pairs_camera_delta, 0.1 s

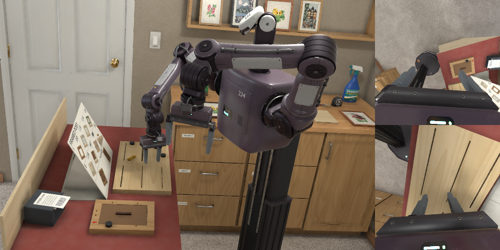R -163 159 1912, -9 91 41, -90 11 -43, 50. L 3 57 1214, -9 91 41, -95 -19 23, 110. Base. Camera 1020, 9 -91 -41

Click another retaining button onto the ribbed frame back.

R: position x=+15 y=-19 z=+46 rotation rx=+0.2 ry=-2.2 rz=-1.1 | L: position x=+0 y=+0 z=+0
